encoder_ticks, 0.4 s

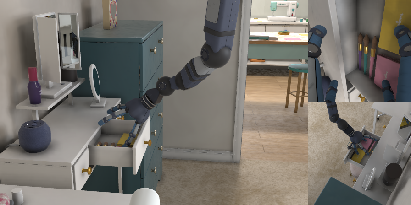R joints 58 0 62 -37 -23 -157, 349 -209 84, 72 -11 -68, -37 77 -51, 150, tips 0 -86 147, 87 1 146, 1 86 147, -86 0 147. Torso joints 585. Base. Camera 219 1155 625, -1 -95 -31, -100 1 0
2703,2052,2756,1630,1788,261,150,0,-86,147,87,1,146,1,86,147,-86,0,147,585,0,0,2048

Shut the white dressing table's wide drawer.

2839,1951,3044,1444,1620,374,150,0,-86,147,87,0,147,0,86,147,-86,0,147,585,0,0,2048
